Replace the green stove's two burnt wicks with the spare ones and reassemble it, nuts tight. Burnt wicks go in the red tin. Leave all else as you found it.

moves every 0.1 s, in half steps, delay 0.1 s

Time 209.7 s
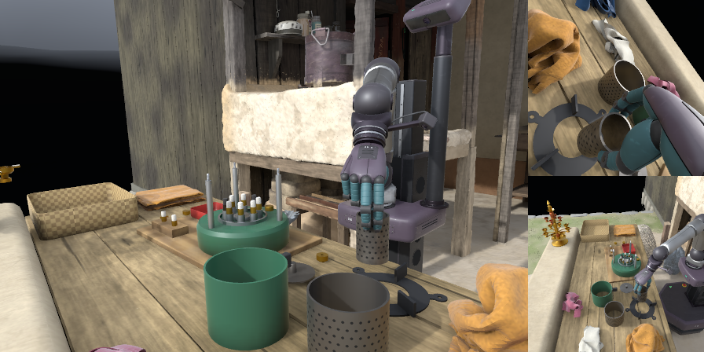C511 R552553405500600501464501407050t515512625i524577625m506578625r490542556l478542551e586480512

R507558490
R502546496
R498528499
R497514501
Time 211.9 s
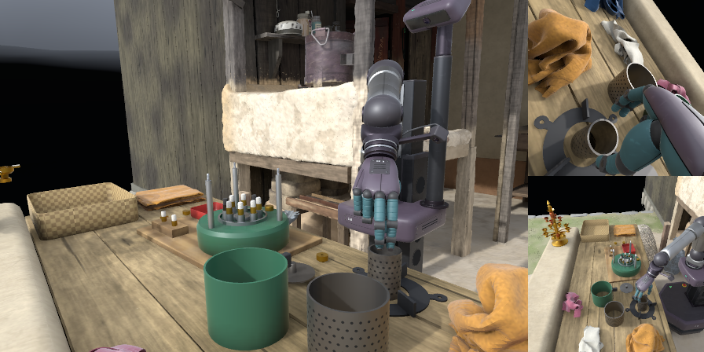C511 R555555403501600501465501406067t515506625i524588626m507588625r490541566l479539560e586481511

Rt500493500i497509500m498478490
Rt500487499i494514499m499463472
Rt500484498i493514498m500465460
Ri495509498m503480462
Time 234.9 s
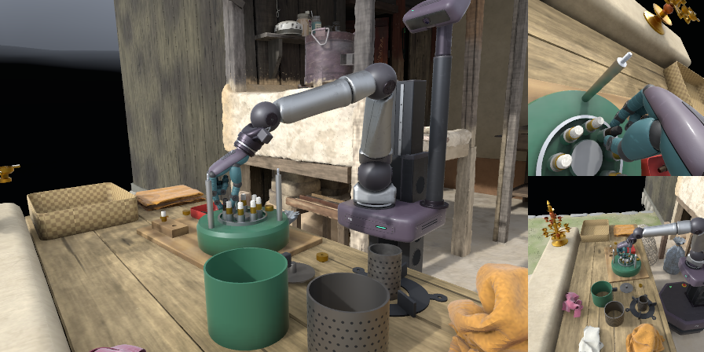C511 R477555466500600500403500477004t515533625i516560626m506544574r490540566l478539560e581483508

Rt501508497
Rt501510498i501493498m500500497r500500497
R498500499m500500497r500500497l500500498
R497484501t501509498m500500497r500500497l500500498
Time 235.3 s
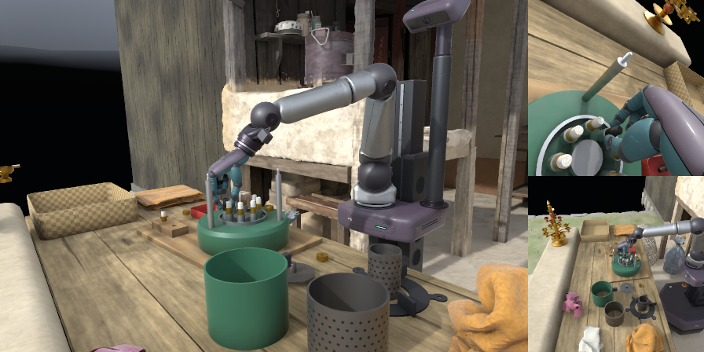C511 R477555466500600500403500477002t515535625i516560625m506544571r490540562l479539556e581483508

R497466501i501492498m500500497r500500497l500500498
R497446501498500499500m500500497r500501497l500501498
R496434503
R492414512496496498500t500507498m500500497l500501498
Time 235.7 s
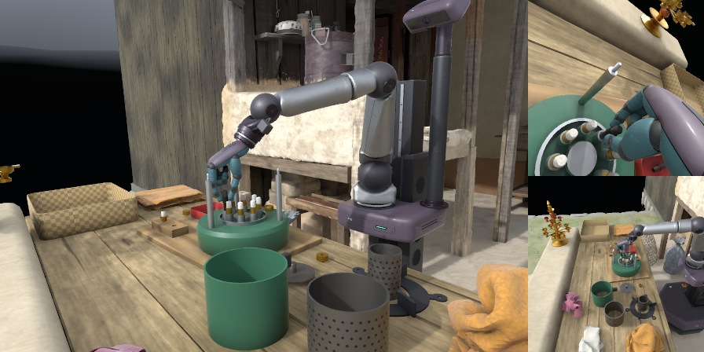C511 R477547466500600500403500477002t515535625i515560626m506544567r491541559l479540554e582481511

R490402526495494496500r499501499
R485404550488488492500
R480418577483482490500
R474450598475476486500
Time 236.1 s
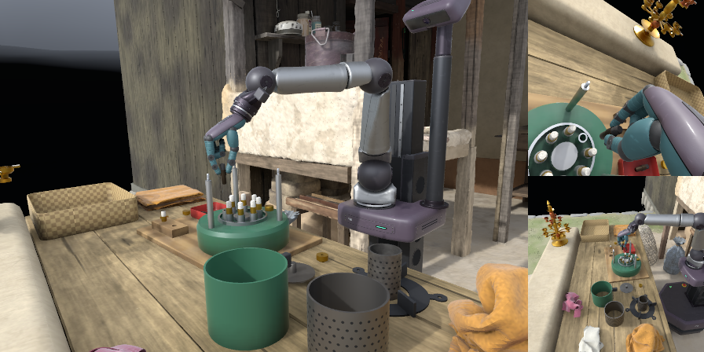C511 R475530474504600494405502470002t515535625i515560626m506544565r490541558l478541552e580477520

R472482608474472485500
R469514614472470485500e464490554
R469536614472470485500e455500541
R470556612472470485500e442508530
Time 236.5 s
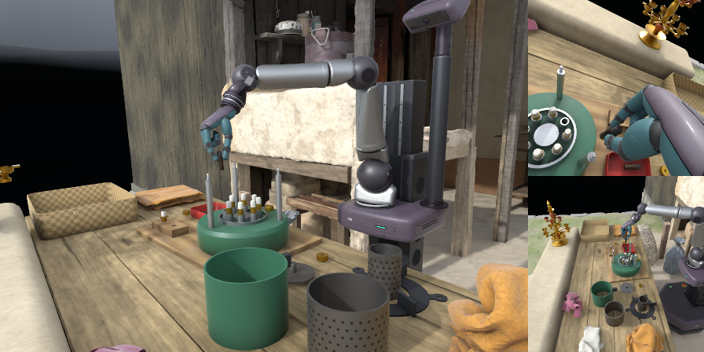C511 R471530493515597479411504454002t515535625i515560626m506544565r490541558l478541552e572475530

R472568606474472485500
R473580600475474488500
R475590592476476489500
R476600579480480491500
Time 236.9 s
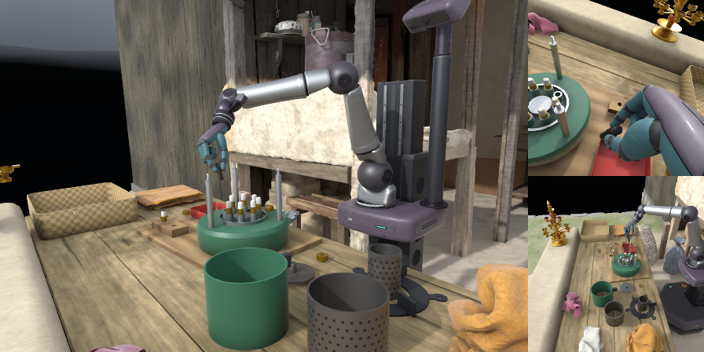C511 R468542510527591468420502440002t515535625i515560626m506544565r490541558l478541552e558480535

R480602566483484490500
R486592544488490492500
R492574527494494495500
R495544511
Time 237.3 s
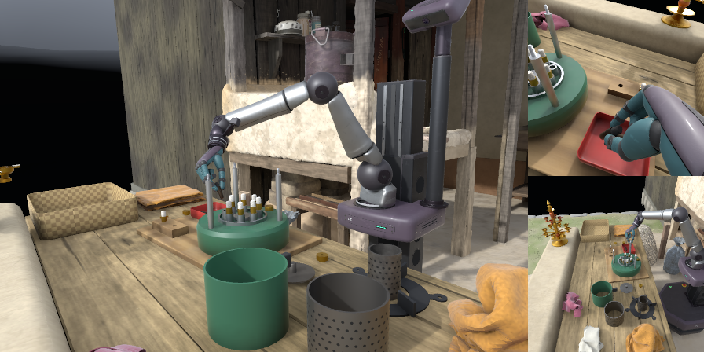C511 R466557519533587463425500434002t515535625i515560626m506544565r490541558l478541552e547485538

R496522503500498500500
hold
R497504501
hold
R497504501
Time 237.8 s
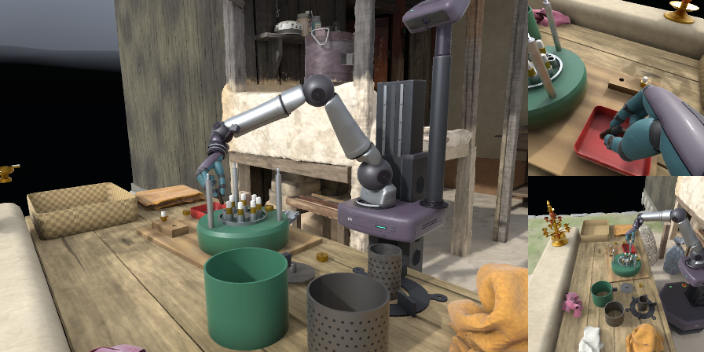C511 R466560520534587463426500433002t515535625i515560626m506544565r490541558l478541552e544487539

R497514501
R498526499
R497534501e497504492
R497538501
R496538500
